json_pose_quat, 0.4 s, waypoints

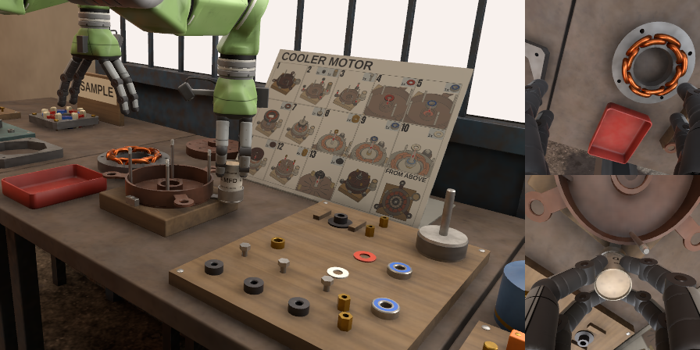R 583 40 70, 1 1 -100, 65 76 1, 11, tips 20 -12 146, 18 15 146, -18 13 146, -18 -13 145. L 528 405 124, 0 0 -100, 48 -88 0, 126, tips 18 74 147, 18 -74 147, -18 -74 147, -18 74 147. Base. Camera 62 -554 307, 67 68 -30, 72 -69 6
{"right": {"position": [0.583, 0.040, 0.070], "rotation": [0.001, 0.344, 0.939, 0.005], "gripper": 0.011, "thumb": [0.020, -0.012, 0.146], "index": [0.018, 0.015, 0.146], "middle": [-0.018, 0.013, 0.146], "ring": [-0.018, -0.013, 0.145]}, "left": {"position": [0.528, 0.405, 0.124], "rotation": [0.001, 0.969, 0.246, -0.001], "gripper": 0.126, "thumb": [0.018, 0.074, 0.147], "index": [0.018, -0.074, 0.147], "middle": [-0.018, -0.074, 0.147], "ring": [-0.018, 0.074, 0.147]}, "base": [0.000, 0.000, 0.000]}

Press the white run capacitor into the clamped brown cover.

{"right": {"position": [0.583, 0.040, 0.064], "rotation": [-0.001, 0.344, 0.939, 0.005], "gripper": 0.123, "thumb": [0.019, -0.069, 0.149], "index": [0.018, 0.071, 0.148], "middle": [-0.018, 0.072, 0.147], "ring": [-0.018, -0.066, 0.149]}, "left": {"position": [0.530, 0.405, 0.123], "rotation": [0.001, 0.969, 0.246, -0.002]}}
